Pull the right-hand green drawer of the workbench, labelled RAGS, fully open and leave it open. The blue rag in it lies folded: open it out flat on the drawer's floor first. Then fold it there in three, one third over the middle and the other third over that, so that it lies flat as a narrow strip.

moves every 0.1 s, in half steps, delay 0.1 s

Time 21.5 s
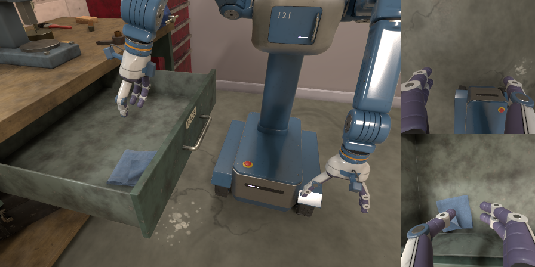C536 R452575392470595502527507596044t500468646i512529646m488530646e498483463 L587635362498600496405499530126t500575645i512426647m488426647e606509412

hold
L500498504
hold
hold
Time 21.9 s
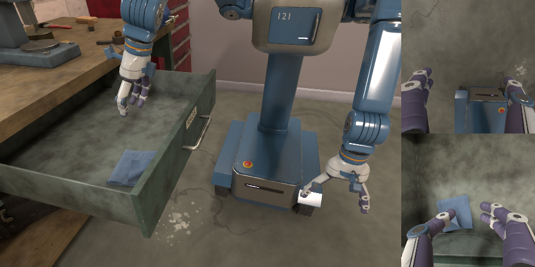C536 R452576392470595502527507596044t500468646i512529646m488530646e499483463 L587636362498600495405499530126t500575645i512426647m488426647e606510412

R497520497502492501500
R492540488506482501500
R488556479509472500500
R486564474511468501500
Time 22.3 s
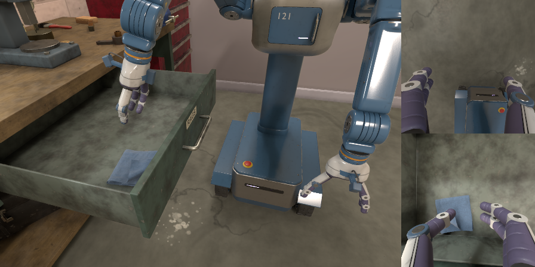C536 R451581390470595502519504598044t500468646i512529646m488530646e498486461 L587636362498600495405499530126t500575645i512426647m488426647e606510412

R486566474510468502500
R486566474510468502500
R487564476508468502500
R488564479508470502500
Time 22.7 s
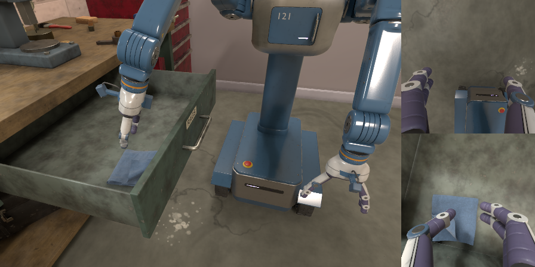C536 R448595383469595503496496600044t500468646i512529646m488530646e497499452 L587636362498600495405499530126t500575645i512426647m488426647e606510412

R492554488504480502500
R497542497502490501500
R499530502
R501526507
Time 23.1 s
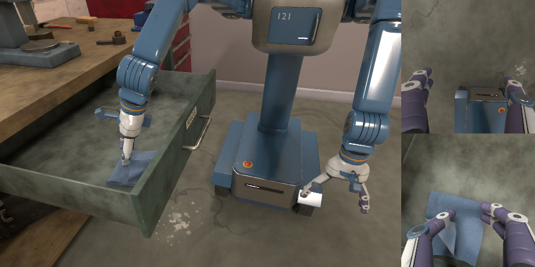C536 R446607380468595502483492598044t500468646i512529646m488530646e496512447 L587636362498600495405499530126t500575645i512426647m488426647e606510412

R501514507
hold
hold
Rt500501500
R503500512t500501500
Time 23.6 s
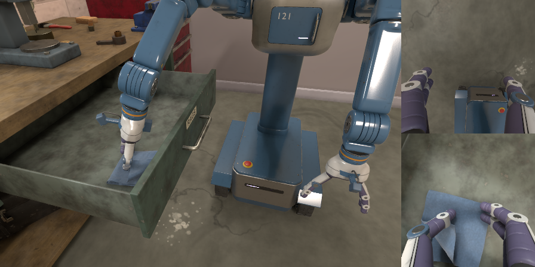C536 R446608380468595501483493598043t500469645i512529646m488530646e496513447 L587636362498600495405499530126t500575645i512426647m488426647e606510412

R503500532500502496500t500499500
R502500554501504489500t500499500
R501502569500506487500
R503502576500506485500t500501500
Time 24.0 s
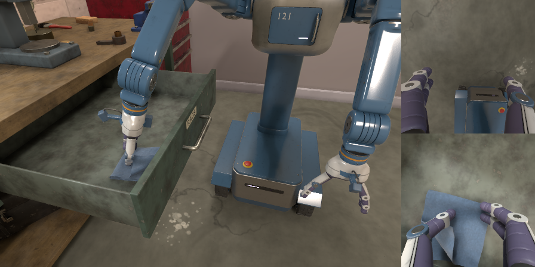C536 R447609387474597501484495599044t500468645i512529646m488529646e493506451 L587636362498600495405499530126t500575645i512426647m488426647e606510412

R504502577500506485500t500501500
R504502579501506483500m500501501
R504502579501506483500
R502502578500506485500
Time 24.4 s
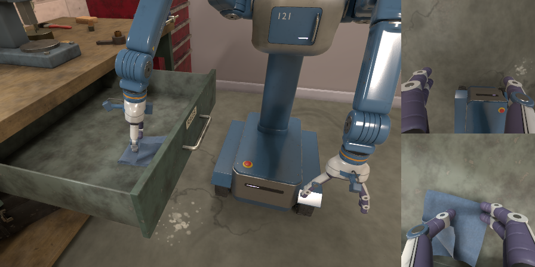C536 R448609402485599501487497599043t500468645i512529646m488529646e485498461 L587636362498600495405499530126t500575645i512426647m488426647e606510412

R502502578500506485500t500501500m500502501
R502502578500506485500
R503502580501508487500m500503501
R503502580502508490500
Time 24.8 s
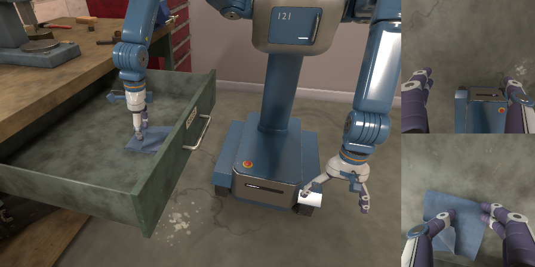C536 R449609416496600501491499600043t500469645i512529646m488528646e476494474 L587636362498600496405499530126t500575645i512426647m488426647e606510412

R504502581502506492500m500504501
R504502581501506494500
R504500577502506496500
R504500568503506499500m500504501
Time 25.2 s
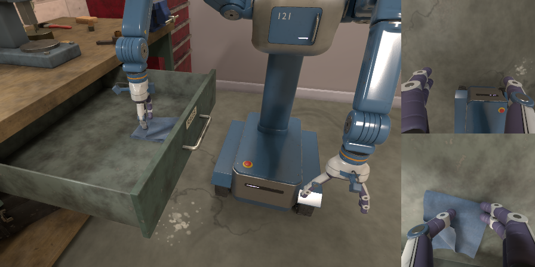C536 R451609429500600500494500600043t500469645i512529646m488529646e469493486 L587636362498600496405499530126t500575645i512426647m488426647e606510412

R503502546
hold
hold
Rm500504501
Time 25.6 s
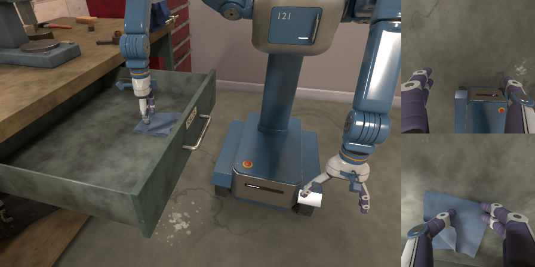C536 R451609435500600501496499600043t500469645i512530646m488530647e464495496 L587636362498600495405499530126t500575645i512426647m488426647e606510412

hold
hold
R500504509
R500506509
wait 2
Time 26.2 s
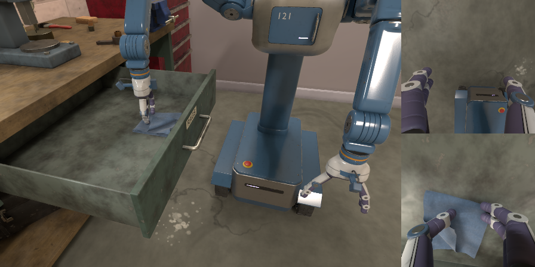C536 R451609434500600501496499600043t500469645i512530646m488531647e465495495 L588636362498600495405499530126t500575645i512426647m488426647e606510412

R501486512500504500500t500486500i500514500m500516500
R502466510500508500500t500472500i500529500m500531499
R504460506500520500500t500472499i500523500m500527499
R507464503502532501500t500488499i500511499m500510499
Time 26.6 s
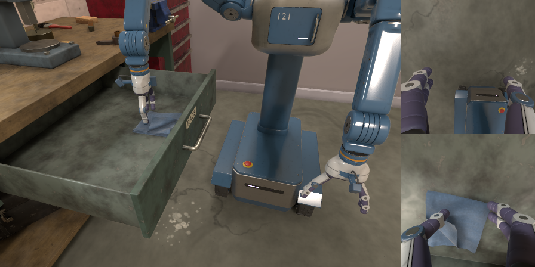C536 R451605434500600501500499600082t500451646i512548647m488551647e464494497 L587636362498600496405499530126t500575645i512426647m488426647e606510412

R510476502502538501500t500499500m500498500
R511484501500540500500t500503500i500499500
R511488501500540500500
R511490501499540502500t500501500
